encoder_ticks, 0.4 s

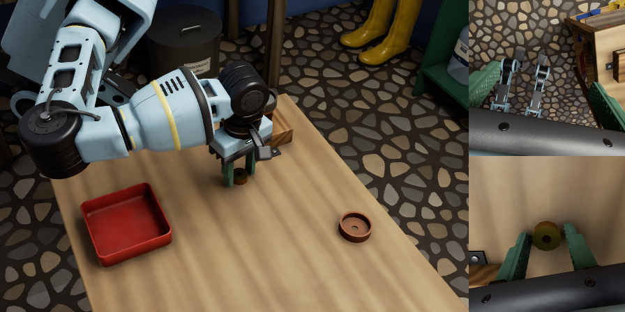R joints -5 84 43 120 -92 97 -105, 374 -481 15, 0 -1 -100, -76 -65 1, 43. L joints 154 -1 -83 76 -60 102 -98, 426 -76 262, 0 0 -100, 0 -100 0, 110. Torso joints 322. Camera 379 -1176 782, -2 70 -72, 100 4 2
1989,3003,2534,3412,1000,3150,857,43,3801,2034,1099,2912,1362,3210,936,110,322

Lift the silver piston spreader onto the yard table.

2046,3075,2575,3412,1101,3207,823,43,3801,2034,1099,2912,1362,3210,936,110,322
